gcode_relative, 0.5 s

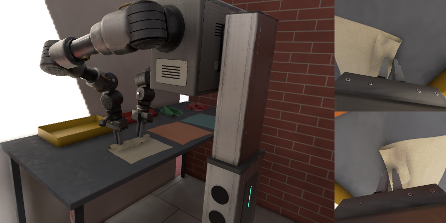R 429 -66 31, 0 18 -98, -100 0 0, 12. L 429 65 30, 0 -18 -98, 100 0 0, 12. Base. Camera -392 718 448, 62 -75 -25, -76 -64 4

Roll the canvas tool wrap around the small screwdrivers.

T1 G91 G1 X-29.6 Y-5.8 Z26.6 A-1.7 B-0.4 C-0.5 S25.6
T2 G91 G1 X-28.3 Y5.5 Z26.8 A1.8 B0.1 C-0.3 S25.4
